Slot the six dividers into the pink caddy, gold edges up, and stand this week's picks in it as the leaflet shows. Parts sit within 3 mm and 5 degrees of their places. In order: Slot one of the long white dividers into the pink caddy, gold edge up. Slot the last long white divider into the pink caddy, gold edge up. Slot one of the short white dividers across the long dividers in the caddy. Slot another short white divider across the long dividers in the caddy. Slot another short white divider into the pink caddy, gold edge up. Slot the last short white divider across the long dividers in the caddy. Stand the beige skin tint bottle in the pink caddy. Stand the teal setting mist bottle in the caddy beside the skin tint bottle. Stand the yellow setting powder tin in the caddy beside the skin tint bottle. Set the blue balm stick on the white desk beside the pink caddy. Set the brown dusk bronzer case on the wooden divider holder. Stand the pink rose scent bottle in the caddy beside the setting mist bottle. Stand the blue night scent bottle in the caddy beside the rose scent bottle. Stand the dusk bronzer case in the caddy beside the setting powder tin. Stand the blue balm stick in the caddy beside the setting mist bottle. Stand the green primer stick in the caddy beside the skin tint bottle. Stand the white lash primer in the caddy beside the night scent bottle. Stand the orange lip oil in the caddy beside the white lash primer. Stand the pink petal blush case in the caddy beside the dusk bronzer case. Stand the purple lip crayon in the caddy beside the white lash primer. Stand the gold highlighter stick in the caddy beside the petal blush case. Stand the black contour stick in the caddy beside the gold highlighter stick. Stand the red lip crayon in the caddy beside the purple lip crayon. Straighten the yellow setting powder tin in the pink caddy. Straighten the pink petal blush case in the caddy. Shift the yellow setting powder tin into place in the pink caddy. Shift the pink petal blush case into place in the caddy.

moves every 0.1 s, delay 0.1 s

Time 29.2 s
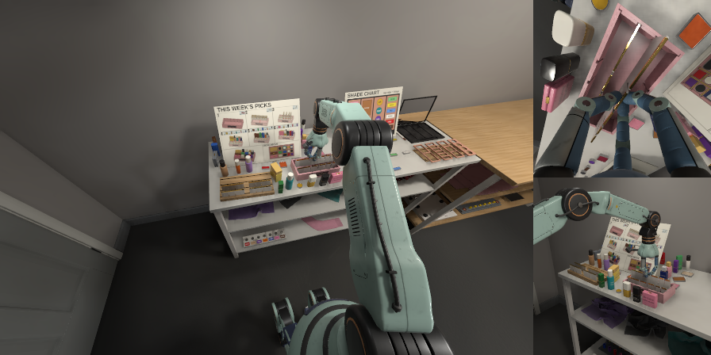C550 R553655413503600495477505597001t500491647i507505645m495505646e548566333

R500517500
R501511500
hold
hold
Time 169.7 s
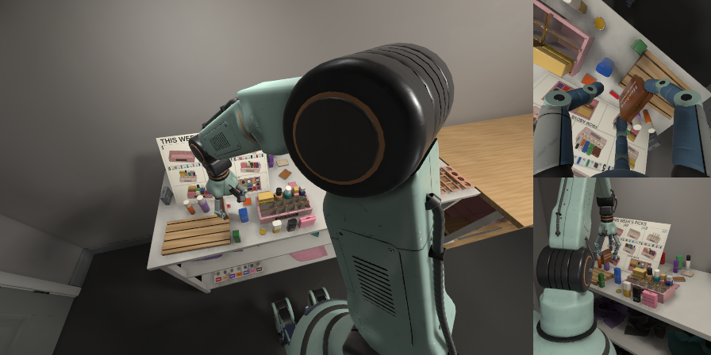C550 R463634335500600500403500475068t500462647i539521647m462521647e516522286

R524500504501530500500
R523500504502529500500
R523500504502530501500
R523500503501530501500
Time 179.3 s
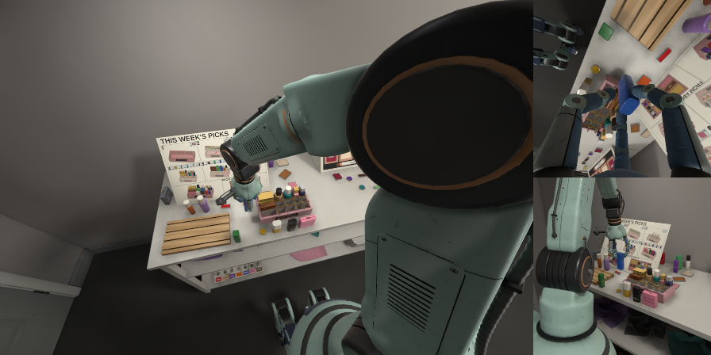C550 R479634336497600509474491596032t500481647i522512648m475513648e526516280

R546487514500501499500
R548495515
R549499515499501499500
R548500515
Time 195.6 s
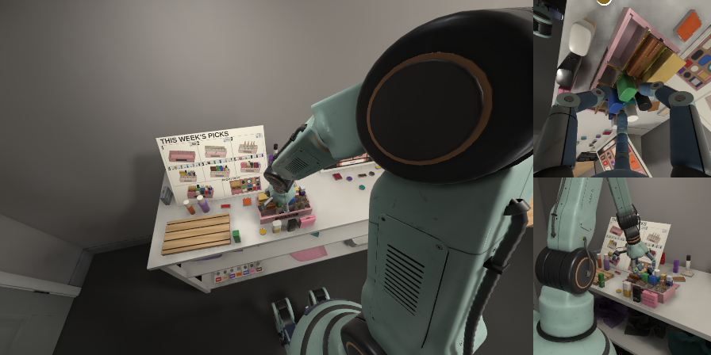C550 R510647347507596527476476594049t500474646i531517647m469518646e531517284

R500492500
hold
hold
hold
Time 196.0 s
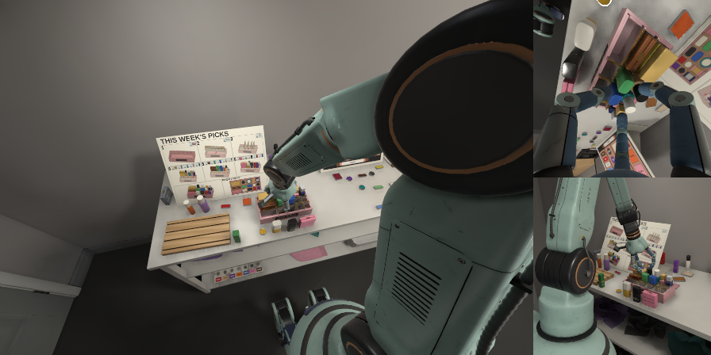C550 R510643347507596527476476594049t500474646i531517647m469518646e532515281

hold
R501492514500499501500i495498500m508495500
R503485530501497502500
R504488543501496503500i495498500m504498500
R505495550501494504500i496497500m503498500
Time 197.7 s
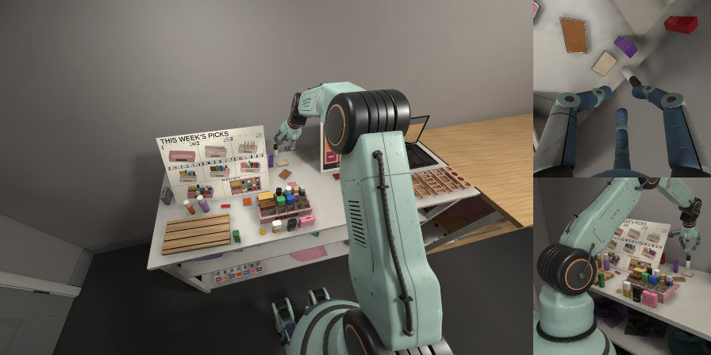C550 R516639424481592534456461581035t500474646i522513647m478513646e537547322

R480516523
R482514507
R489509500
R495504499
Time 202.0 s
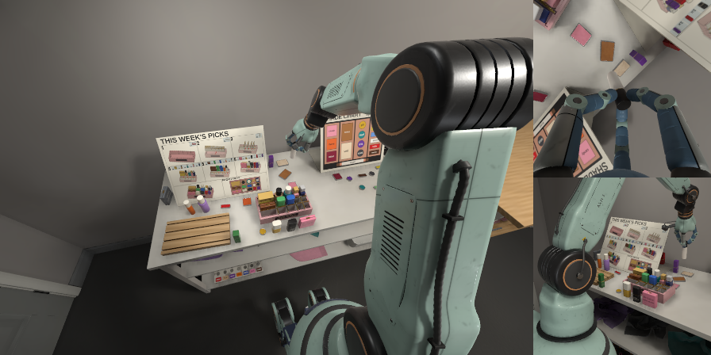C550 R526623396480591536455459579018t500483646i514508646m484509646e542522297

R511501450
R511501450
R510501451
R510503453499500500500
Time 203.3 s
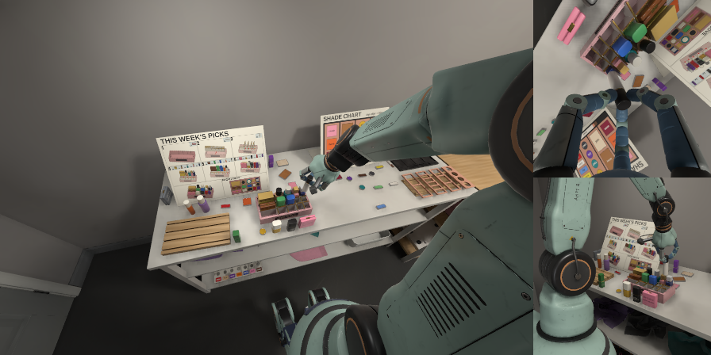C550 R535627356481591536456459580018t500483646i514508646m484509646e544510269

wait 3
R501502500497500497500
R502505500494500495500i490496495m510496496
R502515500495500496500
R501526500
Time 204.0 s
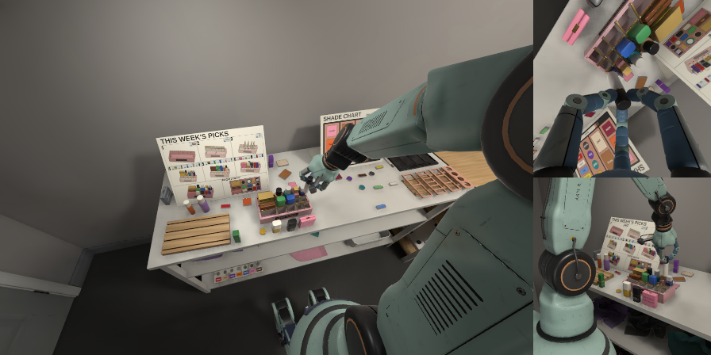C550 R536628356484593532454465582018t500483646i514508646m484509646e543510271

R500532501
R499533501
R499533501
R499532500501500500500
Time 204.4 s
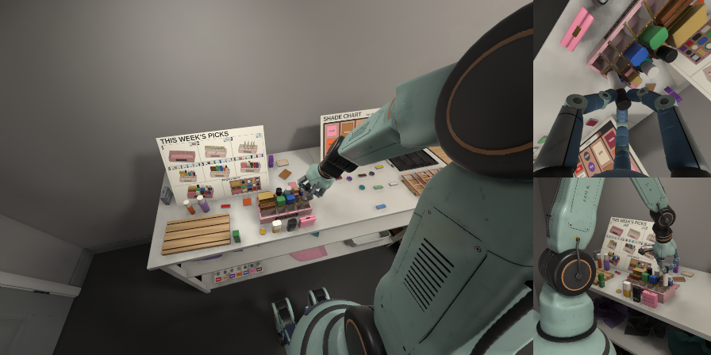C550 R536640356485594530454467582018t500484646i514508646m484509646e543514281

R500526500
R500519500
R500510500
hold
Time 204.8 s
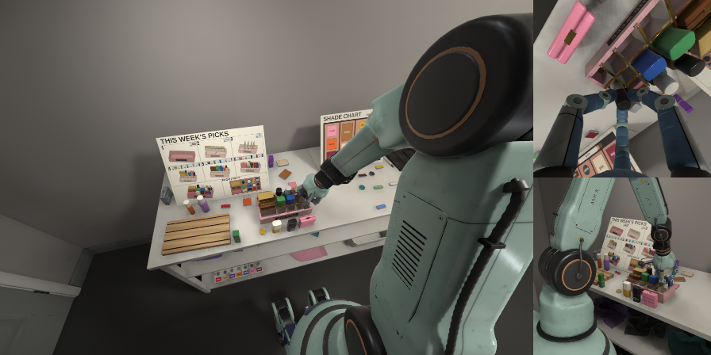C550 R536652356486594530454467582018t500484646i514508646m484509646e543518291

R500500500
hold
hold
R500499500
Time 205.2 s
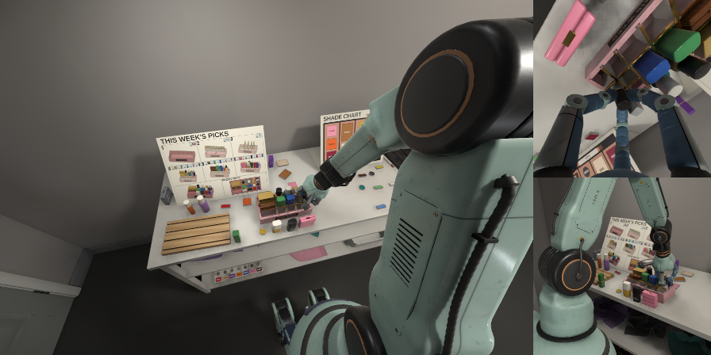C550 R536653356486594530454467582018t500484646i514508646m484509646e543519292

R501498499
hold
R501500499
hold
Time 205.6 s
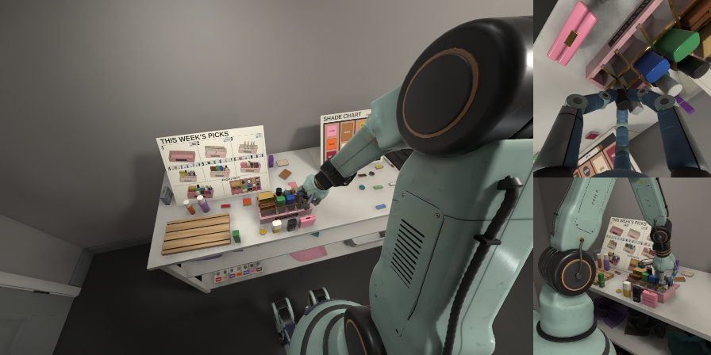C550 R536653356486594530454467582018t500484646i514508646m484509646e543519291

R500502500
hold
R500500500
hold
hold
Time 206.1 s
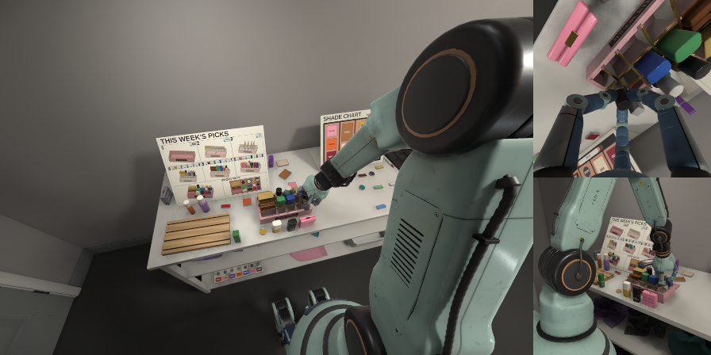C550 R536653355486594530454467582018t500484646i514508646m484509646e543519291

Rt500504499i495497498m506497498
Rt500499500i499500500m501500500
Rt500498500i502501500m498501500
Rt500496500i503502500m496502500
Rt500493500i506504500m495503500
Ri506503500m495503500
Ri504502500m498501500
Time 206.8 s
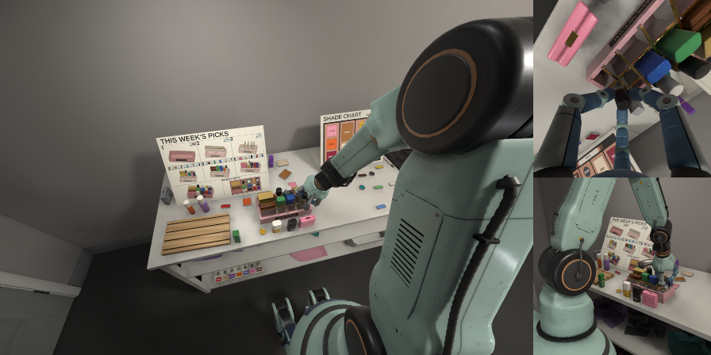C550 R536653355486594530454467582026t500479646i518510646m481511646e543519291

hold
R499492500500498500500
R497476499500495499500
R488469497500489495500
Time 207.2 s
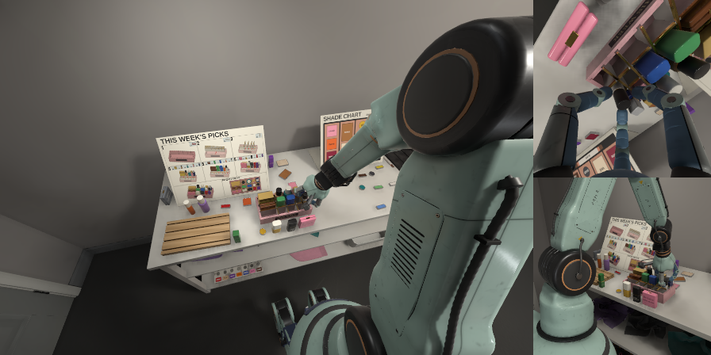C550 R536652355485594530453467582033t500475646i521512646m478513646e543518290

R472472497500480491500
R459480498500474490500
R453489498500472490500
R452495497500471491500
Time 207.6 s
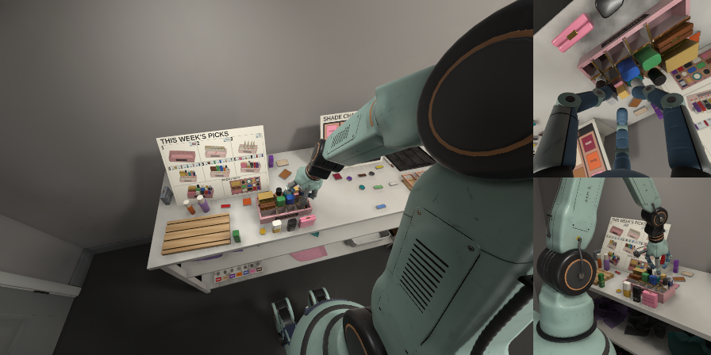C550 R525640355487595527430472565033t500475646i521512646m478513646e540514281

R451498497500471492500
R451500497500471492500
R451500498500471492500
R450500498499471493500
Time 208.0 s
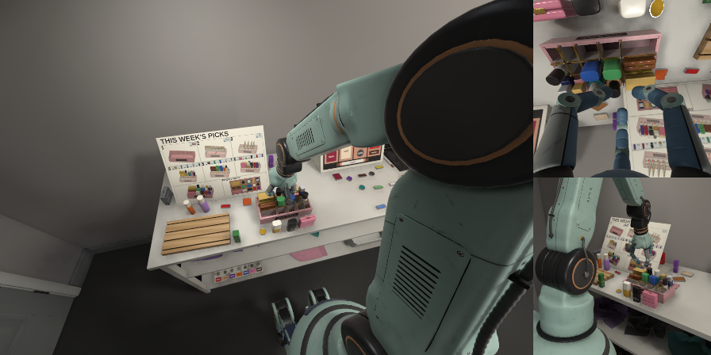C550 R503639353490597522406484528033t500475646i521512646m478513646e534515283

R450500497499471493500
R450500497499471494500
R450500497499471494500
R450500498499471494500
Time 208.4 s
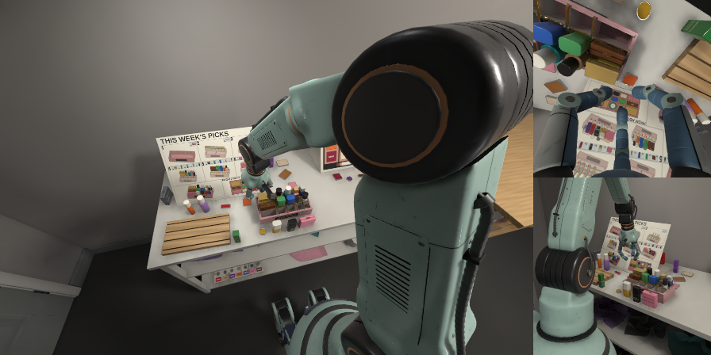C550 R482639352492598517401495485033t500475646i521512646m479513646e525519287

R449499498498471495500
R450499497498471496500
R450500497498471496500
R451500497498471496500
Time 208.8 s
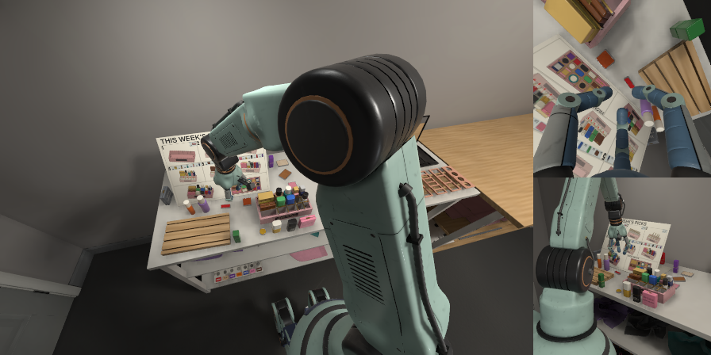C550 R459639350495599511417502444033t500475646i521512646m479513646e513526292

R450500498498470496500
R451500498497471497500
R450501497497470498500
R451503497497471498500
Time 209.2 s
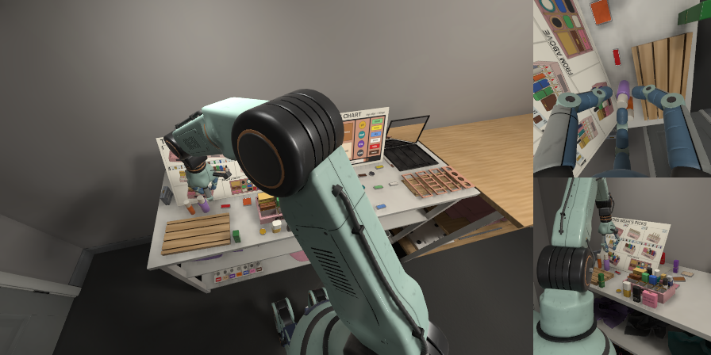C550 R441639349497600507445504417033t500475646i521513646m479513646e500537296

R453507498497472498500
R461510498498476499500
R475513499499482500500
R487511500499488500500
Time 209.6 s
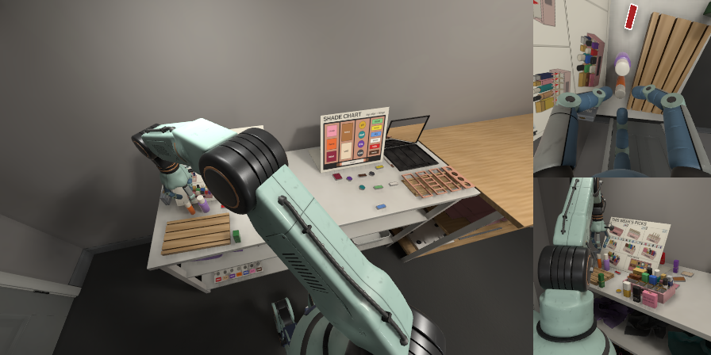C550 R418642347500600501488501401033t500475646i521513646m479513646e486552298

R495507501
hold
R500500500
R500500500500500500500
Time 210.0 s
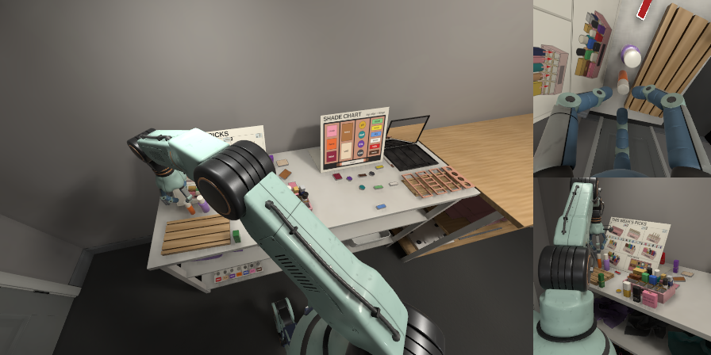C550 R415645347500600500499500400033t500475646i521513646m479513646e483557299

R500500500
hold
hold
R500511499
R501522499
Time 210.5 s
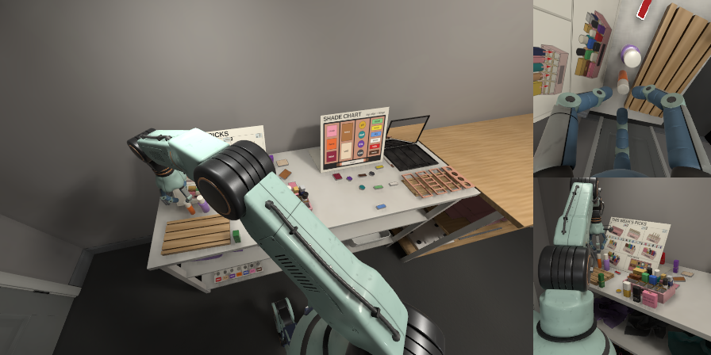C550 R415645347500600500499500400033t500475646i521513646m479513646e483557299

R501523500
R500515500
R500508500
hold
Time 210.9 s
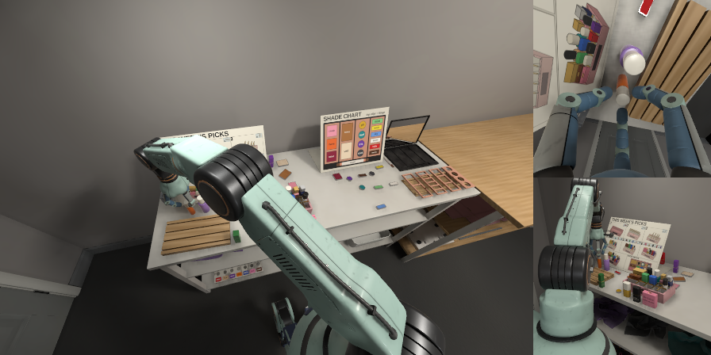C550 R415653347500600500499500400033t500475646i521513646m479513646e482560300

hold
hold
Rt500504500i496498500m504498500
hold
Rt500504500i496498500m504498500
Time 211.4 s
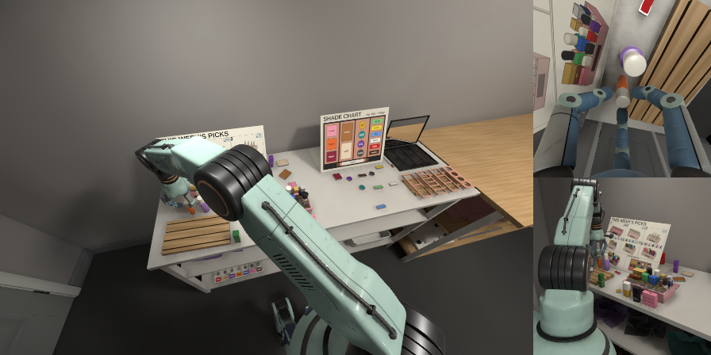C550 R415654347500600500499500400030t500477646i520512646m480512646e482560300

Rt500504500i496497500m504498500
Rt500504500i496497500m504498500
Rt500504500i496497500m504497500
Rt500504500i496498500m504497500
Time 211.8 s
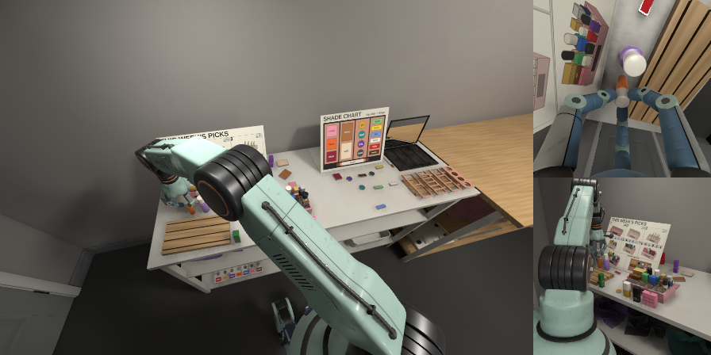C550 R415654347500600500499500400020t500482646i516509647m484509647e482560300

Rt500501499i497498498m503498498
Rt500504498i493496496m507496496
Rt500508496i489494494m511494494
R500491500
R501475500500501500500
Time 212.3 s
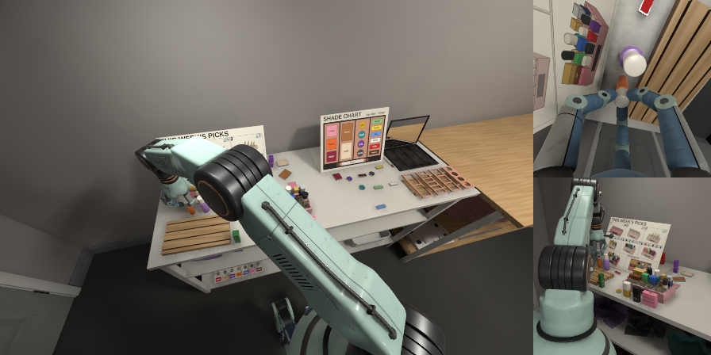C550 R415654347500600500499500400017t500483646i514508646m486508646e482560300

R504461500500503500500
R508453500500505500500
R515452501500506500500
R524456501500506500500
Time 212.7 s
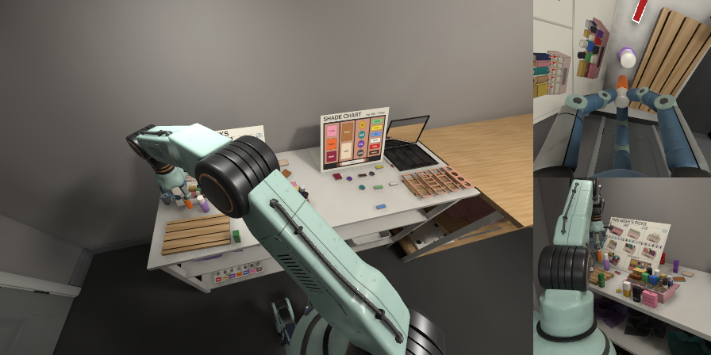C550 R417639347500600500495500400017t500483646i514508646m486508646e485553298

R534464502500506500500
R543474502500506500500
R548486503500506500500
R550494503499506499500
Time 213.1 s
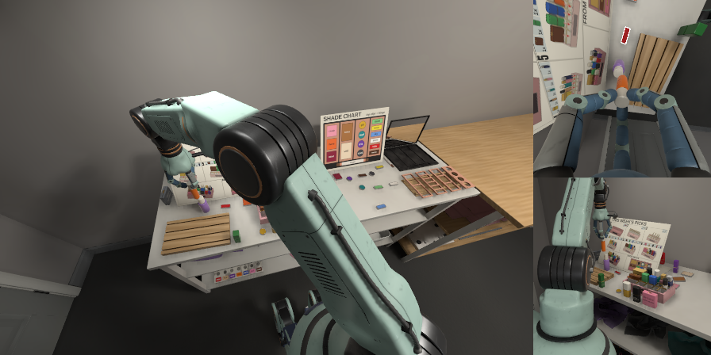C550 R431623348499600501486501401017t500483646i514508646m486508646e497538295

R552499503499506499500
R552501503500506499500
R552500503500506499500
R552500503500507500500
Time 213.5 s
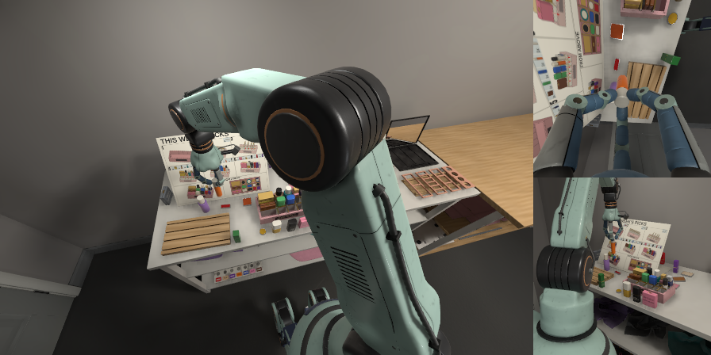C550 R453622350499600500477500403017t500483646i514508646m486508646e511527292

R552500504500507500500
R552500503500506499500
R551500503500506499500
R551500503500506499500
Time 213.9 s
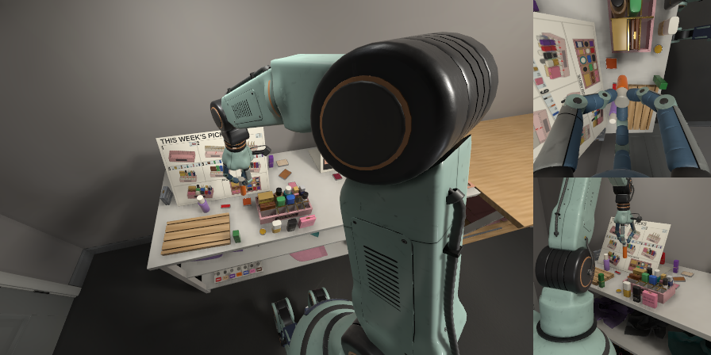C550 R476622351499600500467500406017t500483646i514508646m486508646e523520288

R552500503499506499500
R552500503500506499500
R552500503500506499500
R551501503500506500500
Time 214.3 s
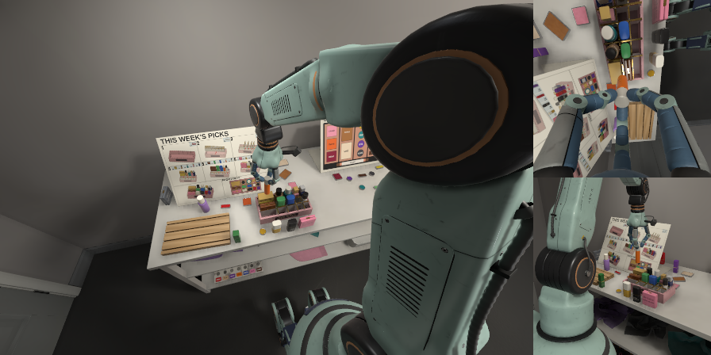C550 R499622353499600500459500409017t500483646i514508646m486508646e532516283

R551502504500506500500
R549503503500506499500
R540506503500505499500m509494495
R528508502500503499500
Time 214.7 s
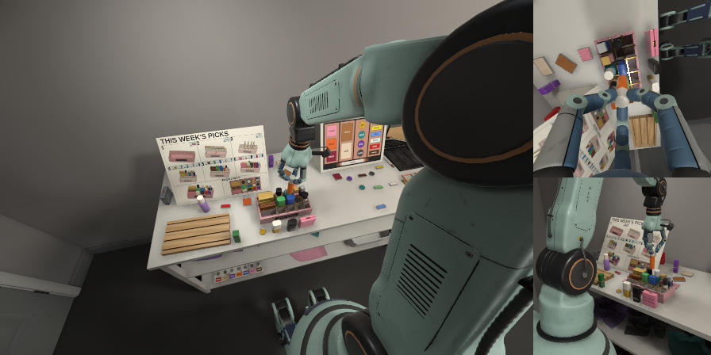C550 R521622354499600500450500413017t500483646i514508646m486508646e538514281

R516508501500502499500
R507505501
R502502500
R501500500
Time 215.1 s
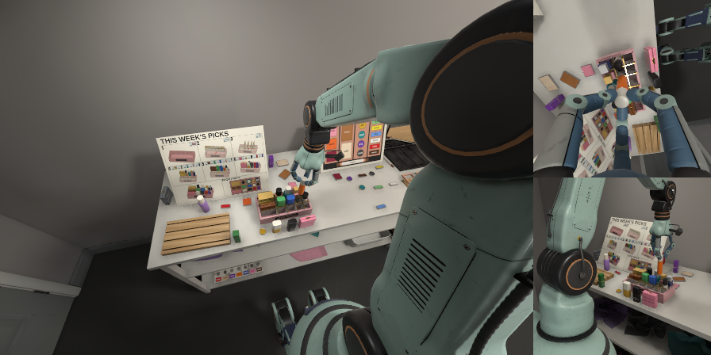C550 R529625355499600500447500415017t500483646i514508646m486508646e540514282

hold
hold
hold
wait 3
R498502501
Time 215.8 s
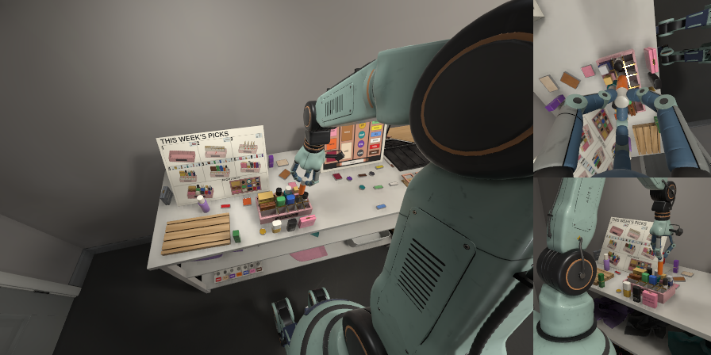C550 R530625355500600500447500415017t500483646i514508646m486508646e540514282

R496505501501500499500
R497514501
R499524500
R500529500
